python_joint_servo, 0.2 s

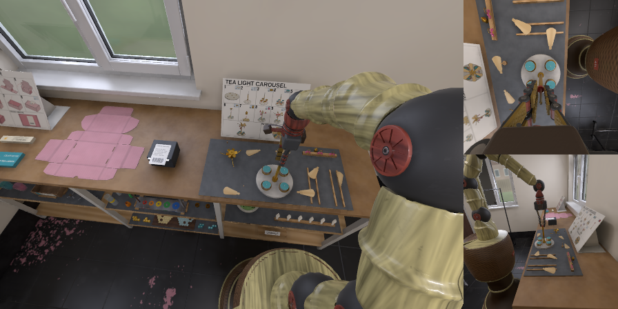R joints 0 -4 32 104 0 48 95, 493 5 194, 0 0 -100, -100 8 0, 14. Torso joints 185. Base. Camera 47 193 865, 57 1 -82, 2 -100 0
arm.servo_j([-0.008, -0.076, 0.559, 1.815, -0.001, 0.842, 1.662])
arm.gripper.move(0.014)
torso.move(0.185)
base.move(0.000, 0.000, 0.000)

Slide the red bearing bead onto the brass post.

arm.servo_j([-0.008, -0.077, 0.560, 1.816, -0.001, 0.840, 1.662])
arm.gripper.move(0.026)
